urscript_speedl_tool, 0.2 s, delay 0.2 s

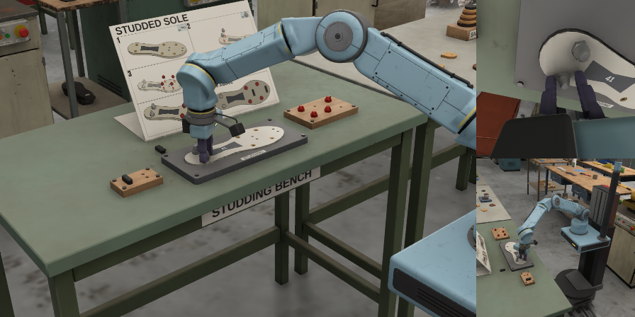R -96 690 1380, 0 100 0, 32 0 95, 26. Base. Camera 1608, -1 45 89, 100 3 0

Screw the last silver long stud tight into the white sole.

speedl(in_tool([-0.021, 0.008, 0.000, 0.00, 0.00, -2.01]), a=5)
rq_move(164)
set_base([0.000, 0.000, 0.00])
